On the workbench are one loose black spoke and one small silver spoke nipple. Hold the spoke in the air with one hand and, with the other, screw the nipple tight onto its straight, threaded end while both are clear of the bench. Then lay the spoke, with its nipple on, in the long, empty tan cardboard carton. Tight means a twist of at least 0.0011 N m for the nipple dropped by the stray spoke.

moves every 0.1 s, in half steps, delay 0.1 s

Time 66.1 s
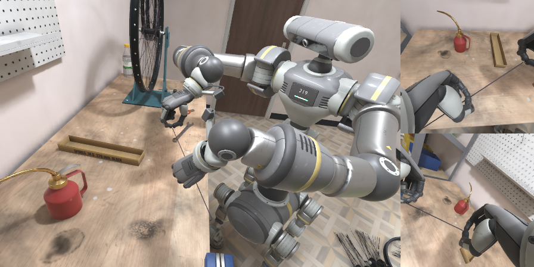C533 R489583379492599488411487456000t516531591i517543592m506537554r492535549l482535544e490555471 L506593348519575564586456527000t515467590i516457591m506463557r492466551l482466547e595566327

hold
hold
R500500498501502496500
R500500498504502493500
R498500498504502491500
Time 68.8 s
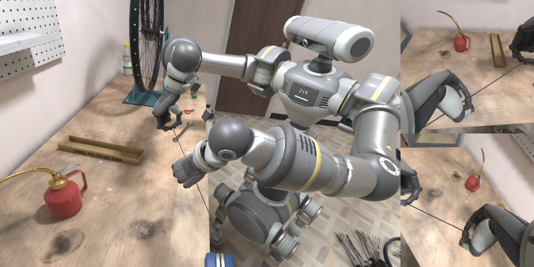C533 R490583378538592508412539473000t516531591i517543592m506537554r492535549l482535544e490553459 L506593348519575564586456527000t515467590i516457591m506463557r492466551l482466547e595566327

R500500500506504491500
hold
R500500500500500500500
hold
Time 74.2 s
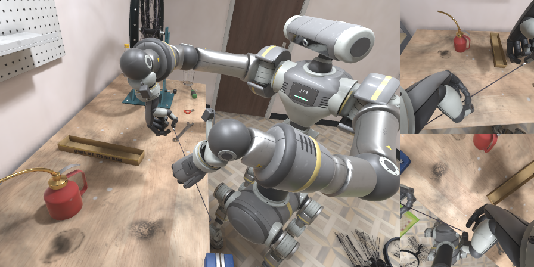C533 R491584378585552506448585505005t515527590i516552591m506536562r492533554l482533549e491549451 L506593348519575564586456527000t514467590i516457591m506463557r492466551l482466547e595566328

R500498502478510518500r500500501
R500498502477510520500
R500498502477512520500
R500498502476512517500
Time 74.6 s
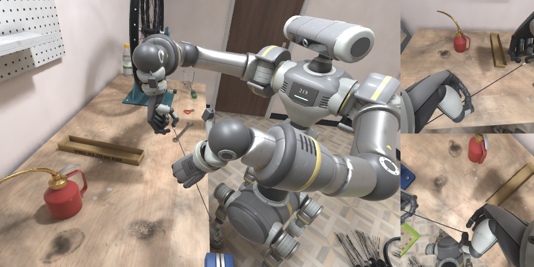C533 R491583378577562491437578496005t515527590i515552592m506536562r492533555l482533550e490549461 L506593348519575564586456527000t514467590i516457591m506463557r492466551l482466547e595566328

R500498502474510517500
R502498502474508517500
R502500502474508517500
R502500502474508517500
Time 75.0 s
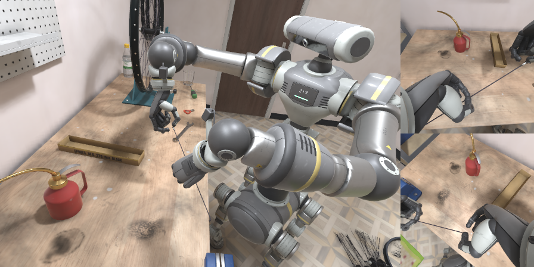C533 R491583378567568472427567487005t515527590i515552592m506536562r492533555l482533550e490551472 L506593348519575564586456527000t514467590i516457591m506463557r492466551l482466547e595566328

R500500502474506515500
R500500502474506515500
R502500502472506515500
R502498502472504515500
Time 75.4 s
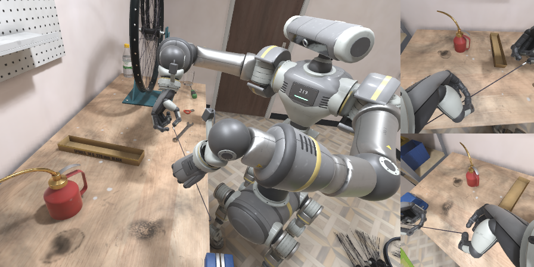C533 R490583378557568454419554479005t515527590i515552592m506536562r492533555l482533550e491553482 L506593348519575564586456527000t514467590i516457591m506463557r492466551l482466547e595566328

R501500504473504513500e512506541
R500502502471504512500
R500502502470502514500
R502502502470500514500
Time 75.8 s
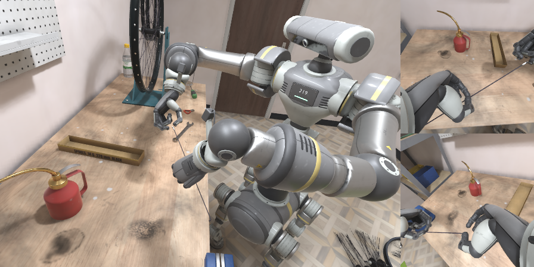C533 R490583378549562438413540471005t515527590i515552592m506536562r492533555l482533550e494555491 L506593348519575564586456527000t514467590i516457591m506463557r492466551l482466547e595566327

R502500502471500512500
R500500502471500510500
R500502502471498512500
R500502502471498512500
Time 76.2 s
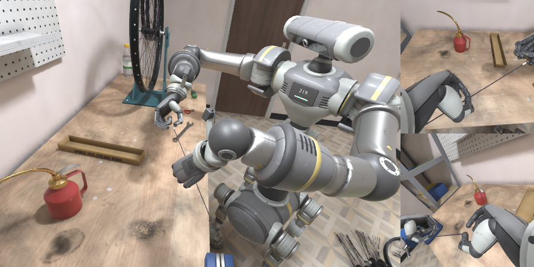C533 R490583378543550425410524464005t515527590i515552592m506536562r492533555l482533550e496558498 L506593348519575564586456527000t514467590i516457591m506463557r492466551l482466547e595566327

R500502502469498510500
R500502502469496510500
R500502500474494509500
R500502500480496508500
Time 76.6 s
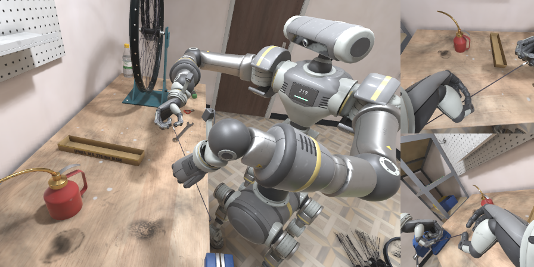C533 R490583378542535416409508458005t515527590i515552592m506536562r492533555l482533550e499562503 L506593348519575564586456527000t514467590i516457591m506463557r492466551l482466547e595566327

R500502500489498506500
hold
hold
hold
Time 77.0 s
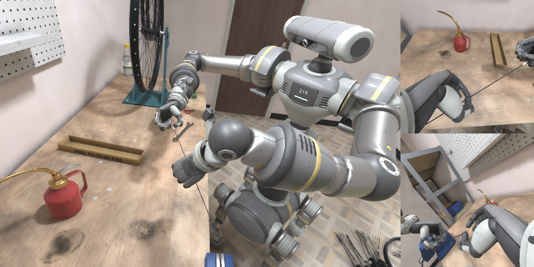C533 R490583378542529414410500456005t515527590i515552592m506536562r492533555l482533550e500566504 L506593348519575564586456527000t514467590i516457591m506463557r492466551l482466547e595566327

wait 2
R502502502t500503500i501496499
Rt500504500i501494500
R502502502t500504500
Rt500503500i501495500
Rt500503500i501495499
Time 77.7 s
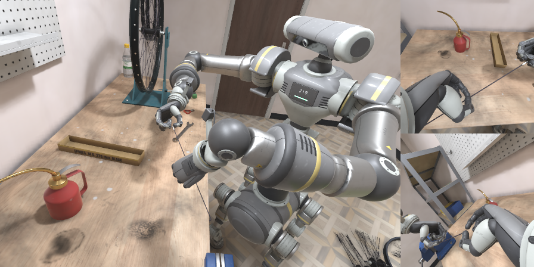C533 R491583378542529414410500456000t515531590i516547592m506536562r492533555l482533550e500566504 L506593348519575564586456527000t514467590i516457591m506463557r492466551l482466547e595566327

Rt500498500i500499499
Rt500501498i500498498m500500499r500501499l500500499
Rm500500498r500500498l500500498
Rt500503499i500497499m500500497r500500498
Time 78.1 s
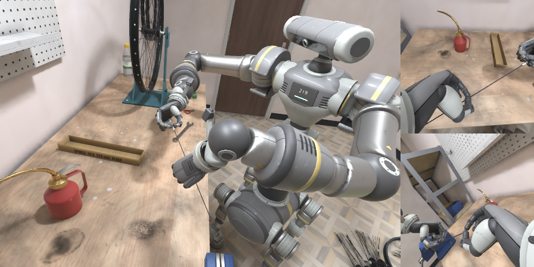C533 R491583378542529414410500456000t515530590i516545591m506536562r492533555l482533550e500566504 L506593348519575564586456527000t514467590i516457591m506463557r492466551l482466547e595566327

R500500500501502496500r500500498l500500498
R500500500509508475500m500500498
R500500500520514453500r500501498e493484492
R500500500526518446500l501501499
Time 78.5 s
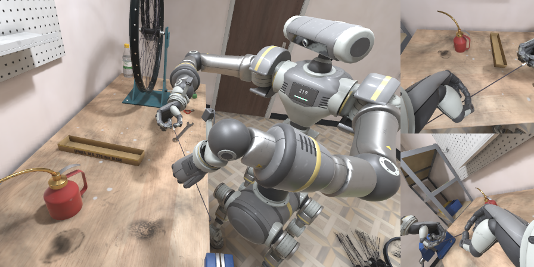C533 R491583378542528414409509459000t515530591i516545592m506536559r492534553l482533547e500565504 L506593348519575564586456527000t514467590i516457591m506463557r492466551l482466547e595566327

R502502500532522433500
R502500500538526416500
R504500499542528409500
R504500499544530407500
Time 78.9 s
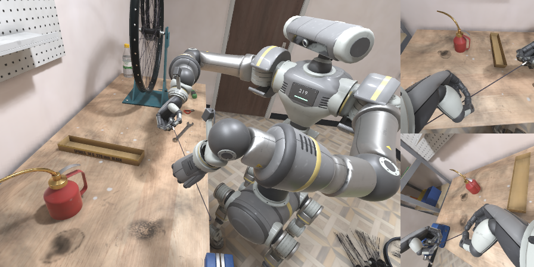C533 R491583378542528414423561482000t514530591i516545592m506537558r492534551l482534546e497562499 L506593348519575564586456527000t514467590i516457591m506463557r492466551l482466547e595566327

R504498501544530407500e479488446
R504498501544530407500
R502498498542530407500
R502498498542530407500
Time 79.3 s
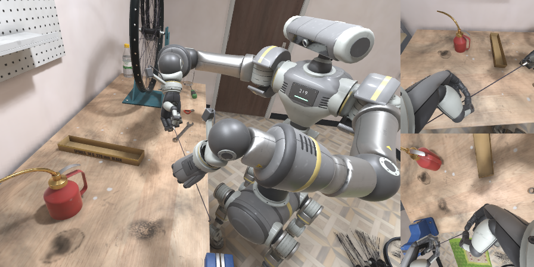C533 R491583379542529414483596523000t515530591i516545592m506537558r492534551l482534546e493560487 L506593348519575564586456527000t514467590i516457591m506463557r492466551l482466547e595566327

R502500498544530407500
R500500498542528407500e491508453
R500498498542530407500
R500496498542530409500
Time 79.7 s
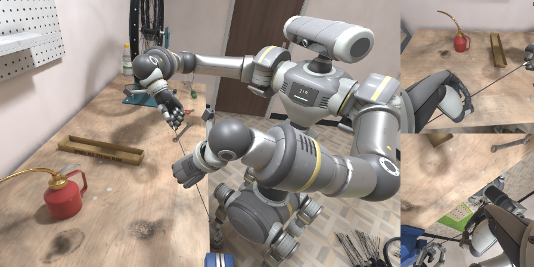C533 R492583379542529414554568549000t515530591i516545592m506537558r492534551l482534546e490561476 L506593348519575564586456527000t514467590i516457591m506463557r492466551l482466547e595566327

R500500500542530409500
R498500500542530407500
R498498498542530407500
R498498498542530409500e507526516
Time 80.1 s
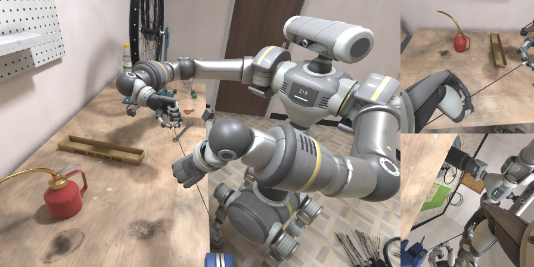C533 R491582378542529414590498543000t515530591i516545592m506537558r492534551l482534546e490567471 L506593348519575564586456527000t514467590i516457591m506463557r492466551l482466547e595566327

R500500500542530409500
R500500500542530407500
R498502500542530407500
R498500498542530407500
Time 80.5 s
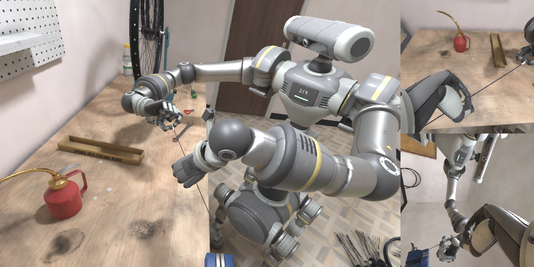C533 R491582378543529414569428510000t515530591i516545592m506537558r492534551l482534546e492573477 L506593348519575564586456527000t514467590i516457591m506463557r492466551l482466547e595566327

R498500500542532407500e515498563
R500502500542532409500
R500502500542530409500
R498502500542530409500
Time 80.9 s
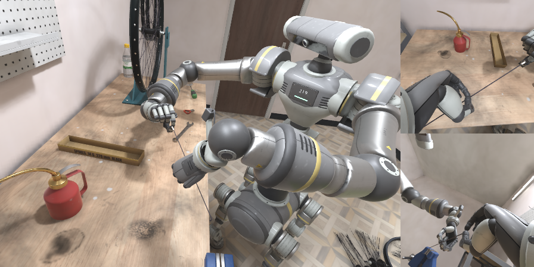C533 R491582378542529414504405470000t515530591i516545592m506537558r492534551l482534546e496574491 L506593348519575564586456527000t514467590i516457591m506463557r492466551l482466547e595566327

R498502500537528420500
R498502500530522435500
R498502500526520442500
R500502500522516455500
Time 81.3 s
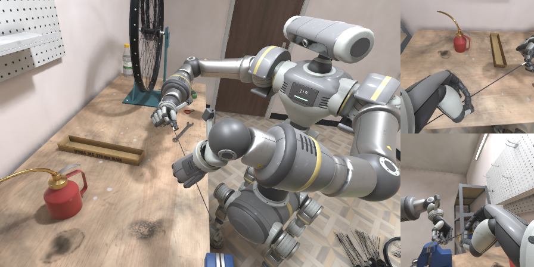C533 R490583378543528414444434451000t515530591i516545592m506537558r492534551l482534546e499572501 L506593348519575564586456527000t514467590i516457591m506463557r492466551l482466547e595566327

R502502502511506478500
R500500500 Li500502499
hold
hold
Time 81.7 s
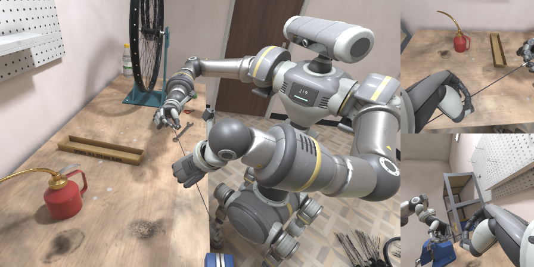C533 R491583378543528414429452449000t515530591i516545592m506537558r492534551l482534546e501572503 L506593348519575564586456527000t514467590i516457591m506463557r492466551l482466547e595566327

Rt500501499i500498499
Rt500501500i500499500
Rt500499500i500501500
hold
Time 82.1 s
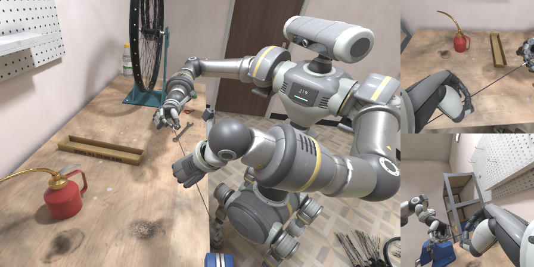C533 R491583378543528414429452449000t515530591i516545592m506536558r492534551l482534546e501572503 L506593348519575564586456527000t514467590i516457591m506463557r492466551l482466547e595566327

Rt500498500i500502500
Rt500497500i499505500m500500501r500500501l500500501
Rt500496500i499506500m500500502r500500502
Rt500498500m500499503
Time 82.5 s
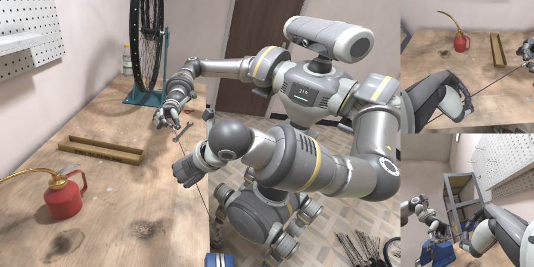C533 R491583378543528414429452449001t514528591i516547592m506536558r492534551l482534546e501572503 L506593348519575564586456527000t514467590i516457591m506463557r492466551l482466547e595566327

Rm500500502r500500502l500500501
Rm499500502l500500501
Rr500500502l500500501
Rt500501500l500500501
R498500500496498509500
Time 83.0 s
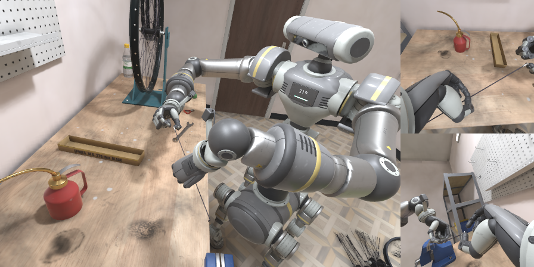C533 R491583378543528414429452449005t514526591i515552592m505536561r492534554l482534548e501572503 L506593348519575564586456527000t514467590i516457591m506463557r492466551l482466547e595566327

R498498500485492532500r500499501l500499501
R500498500478484546500
R500500500476480554500l500499501
R500498498469478569500
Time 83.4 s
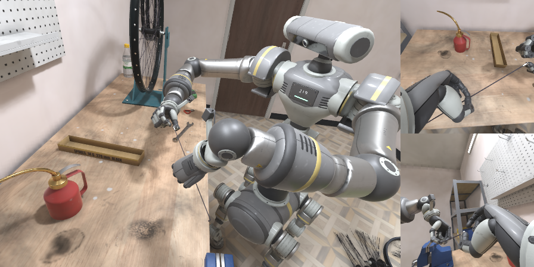C533 R490583378542528414444434451004t514527591i515552592m505536562r492534556l482533549e499572501 L506593348519575564586456527000t514467590i516457591m506463557r492466551l482466547e595566327

R502498498460472584500
R502500500458470591500
R502500500458470593500e480506439
R504498501458468593500
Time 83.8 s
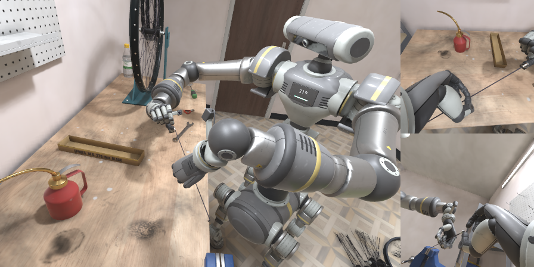C533 R490582378542528414503405470004t514527591i515552592m505536562r492533556l482533550e496575491 L506593348519575564586456527000t514467590i516457591m506463557r492466551l482466547e595566327

R504498501458468593500
R502500500458470591500 L500502500502500498500
R502500500458470591500
R504500501458468591500e488470459 L500500500500500500500
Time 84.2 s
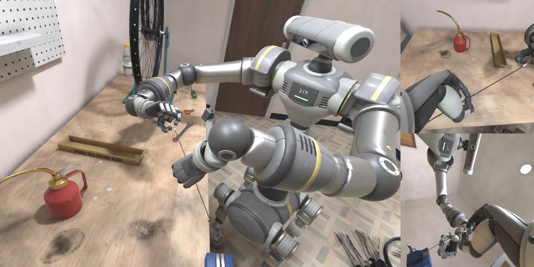C533 R491582378542529414569428509004t514527591i515552592m505536562r492533556l482533550e493574478 L506593348519574564585455526000t514467590i516457591m506463557r492466551l482466547e595566328

R504500501458468593500
R502500500458470593500
R502502502458470591500
R502500502458470593500
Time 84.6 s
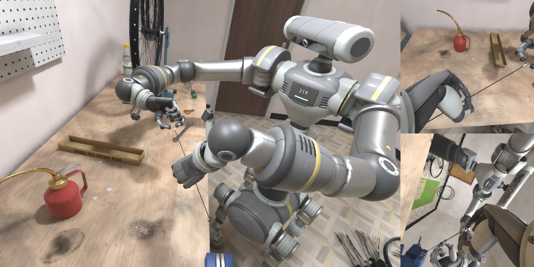C533 R491582378542529414590497543004t514527591i515552592m505536562r492533556l482533550e491568471 L506593348519574564585455526000t514467590i516457591m506463557r492466551l482466547e595566328

R502502502458470593500
R500502500458470593500e501474533
R498502500458470591500
R500502502458470591500
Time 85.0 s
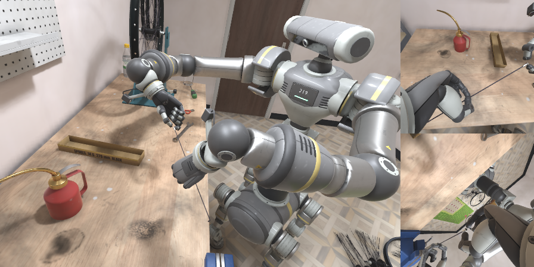C533 R492582378542529414554568549004t514527591i515552592m505536562r492533556l482533550e490562476 L506593348519574564585455526000t514467590i516457591m506463557r492466551l482466547e595566328

R500502502458470593500
R498502502456470593500
R498502500456470591500
R498502500458470591500
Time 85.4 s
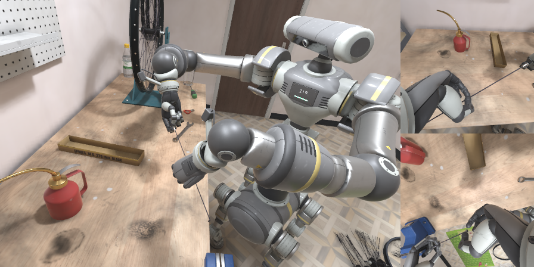C533 R491583379542528414483596523004t514527591i515552592m505536562r492533556l482533550e493561487 L506593348519574564585455526000t514467590i516457591m506463557r492466551l482466547e595566327

R496502499458472593500e521500554
R496500499456472593500
R496498499456470591500
R498500500463474580500
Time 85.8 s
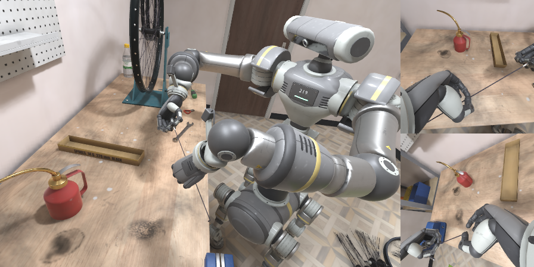C533 R491583378542528414423562483004t514527591i515552592m505536562r492533556l482533550e497562499 L506593348519574564585455526000t514467590i516457591m506463557r492466551l482466547e595566328

R498500500467478569500
R498498500471480561500
R500500500482488537500
hold
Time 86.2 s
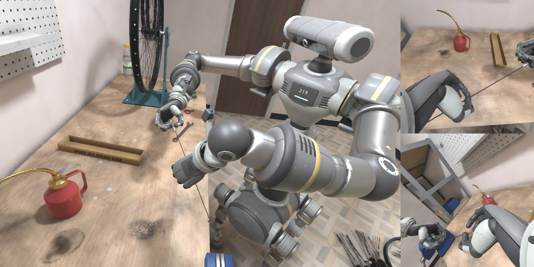C533 R491583378543528414410506457004t514527591i515552592m505536562r492533556l482533550e500566504 L506593348519574564585455526000t514467590i516457591m506463557r492466551l482466547e595566328

hold
hold
hold
R500502500t500503500i500496500
R504502501t500505500i501495500
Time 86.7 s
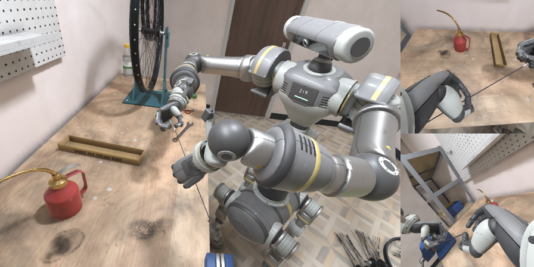C533 R491583378543528414410500456004t514527591i515552592m505536562r492533556l482533550e500568504 L506593348519574564585455526000t514467590i516457591m506463557r492466551l482466547e595566328

Ri501495500
Rt500504500i501494500
Rt500503500i500495499
Rt500500499i500498499
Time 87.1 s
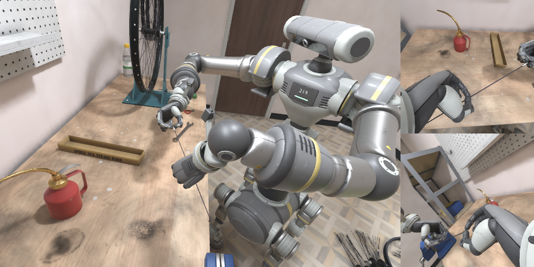C533 R491583378543528414410501456000t514532591i516546593m505536562r492533556l482533550e500568504 L506593348519574564585455526000t514467590i516457591m506463557r492466551l482466547e595566328

Rt500501498i500498498m500500499r500500498l500500499
Rt501501498m500500498l501500498
Rt501503498i501497498r500500497
R500500500503502496500m500500498l500500498
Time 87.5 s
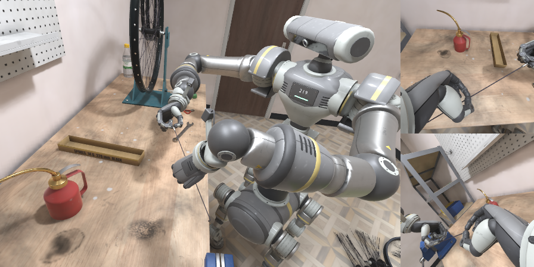C533 R491583378543528414410501456000t515531590i516545592m505536560r492533554l482533549e500568504 L506593348519574564585455526000t514467590i516457591m506463557r492466551l482466547e595566328

R498500500511508476500
R500500500522516452500t500503499i500497499m500500498r499501498l500501499
R502500500529520441500
R502502500534524427500
